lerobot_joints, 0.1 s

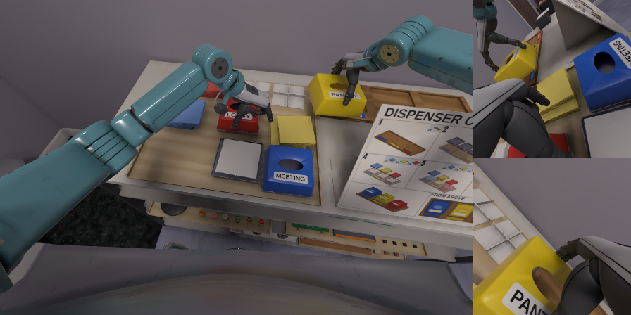R joints 87 46 -91 78 62 -52 42, 634 -300 153, -1 0 -100, 100 0 -1, 96, tips 15 -25 115, 22 113 120, 5 114 121. L joints 58 8 -52 76 61 -73 -25, 513 -32 114, -2 2 -100, -28 96 2, 71, tips 15 12 123, 15 -105 124, 7 -43 74. Torso joints 346. Base. Camera 122 3 565, 51 2 -86, 4 -100 0
{"right_j1.pos": 87.0, "right_j2.pos": 46.0, "right_j3.pos": -90.9, "right_j4.pos": 77.7, "right_j5.pos": 61.9, "right_j6.pos": -52.0, "right_j7.pos": 41.9, "right_grip.pos": 100, "right_thumb_x.pos": 15.3, "right_thumb_y.pos": -24.7, "right_thumb_z.pos": 115.4, "right_index_x.pos": 21.5, "right_index_y.pos": 112.9, "right_index_z.pos": 120.0, "right_middle_x.pos": 4.9, "right_middle_y.pos": 113.8, "right_middle_z.pos": 120.5, "left_j1.pos": 58.3, "left_j2.pos": 8.4, "left_j3.pos": -52.1, "left_j4.pos": 76.4, "left_j5.pos": 60.7, "left_j6.pos": -73.1, "left_j7.pos": -24.6, "left_grip.pos": 74, "left_thumb_x.pos": 14.9, "left_thumb_y.pos": 11.9, "left_thumb_z.pos": 123.1, "left_index_x.pos": 14.9, "left_index_y.pos": -105.1, "left_index_z.pos": 123.9, "left_middle_x.pos": 6.6, "left_middle_y.pos": -43.3, "left_middle_z.pos": 74.1, "t1.pos": 345.8, "forward.pos": 0.0, "left.pos": 0.0, "turn_left.pos": 0.0}

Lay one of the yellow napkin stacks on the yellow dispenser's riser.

{"right_j1.pos": 87.1, "right_j2.pos": 46.0, "right_j3.pos": -90.9, "right_j4.pos": 77.8, "right_j5.pos": 62.0, "right_j6.pos": -52.1, "right_j7.pos": 41.9, "right_grip.pos": 100, "right_thumb_x.pos": 14.6, "right_thumb_y.pos": -23.7, "right_thumb_z.pos": 115.8, "right_index_x.pos": 20.5, "right_index_y.pos": 104.7, "right_index_z.pos": 122.7, "right_middle_x.pos": 5.2, "right_middle_y.pos": 112.3, "right_middle_z.pos": 120.3, "left_j1.pos": 62.3, "left_j2.pos": 3.9, "left_j3.pos": -52.8, "left_j4.pos": 66.4, "left_j5.pos": 65.2, "left_j6.pos": -73.9, "left_j7.pos": -36.8, "left_grip.pos": 74, "left_thumb_x.pos": 15.0, "left_thumb_y.pos": 12.2, "left_thumb_z.pos": 123.0, "left_index_x.pos": 14.9, "left_index_y.pos": -105.4, "left_index_z.pos": 123.9, "left_middle_x.pos": 6.6, "left_middle_y.pos": -43.3, "left_middle_z.pos": 74.1, "t1.pos": 345.8, "forward.pos": 0.0, "left.pos": 0.0, "turn_left.pos": 0.0}
